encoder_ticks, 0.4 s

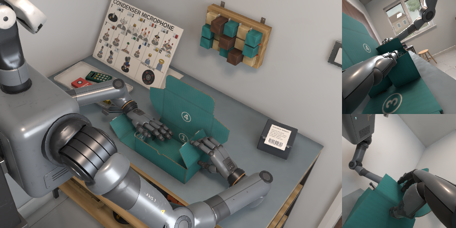R joints 17 37 -2 62 138 -98 -95, 501 -235 101, 5 90 -43, 2 43 90, 62, tips 16 11 123, 28 98 124, 6 80 125, -15 79 121. L joints 16 20 -25 89 88 -67 -61, 476 -13 7, -15 -52 -84, -18 85 -50, 28, tips 56 -103 73, 33 -142 97, 6 -153 101, -22 -143 98. Torso joints 682. Camera -245 -700 1059, 58 47 -67, 67 -73 7
2247,2469,2025,2751,3613,930,963,62,16,11,123,28,98,124,6,80,125,-15,79,121,2224,2272,1769,3066,3054,1281,1356,28,56,-103,73,33,-142,97,6,-153,101,-22,-143,98,682

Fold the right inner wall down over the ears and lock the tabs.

2269,2497,1980,2785,3554,948,979,47,17,27,122,27,88,125,6,74,124,-15,82,121,2230,2265,1767,3030,3059,1276,1349,27,52,-104,74,33,-142,97,6,-152,102,-21,-142,100,681
